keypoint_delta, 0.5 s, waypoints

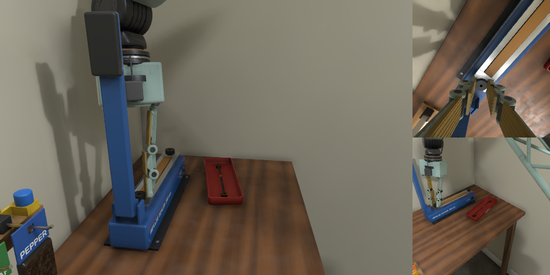R -136 298 573, 7 98 -21, 93 1 36, 26. Camera 400, 0 32 95, 100 -1 0

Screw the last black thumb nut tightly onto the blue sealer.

R527500496462499544444498468
